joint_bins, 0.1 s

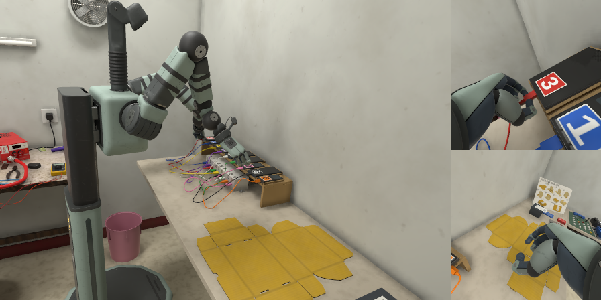R joints 156 14 10 143 56 10 101, 400 -362 237, 49 -3 -87, -6 -100 0, 14, tips 14 21 90, 14 58 92, 5 37 63, -8 34 55. L joints 113 7 26 84 60 2 79, 593 281 105, 40 -3 -92, -3 -100 2, 0, tips 15 -29 90, 15 -47 91, 5 -37 53, -8 -36 47. Torso joints 752. Base. Camera -249 -1153 647, 54 77 -33, 83 -55 8

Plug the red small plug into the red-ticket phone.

128 128 128 128 128 128 128 45 128 128 128 128 128 128 128 128 128 128 128 128 128 128 128 127 128 128 128 0 128 128 128 128 128 128 128 128 128 128 128 128 128 128 128 128
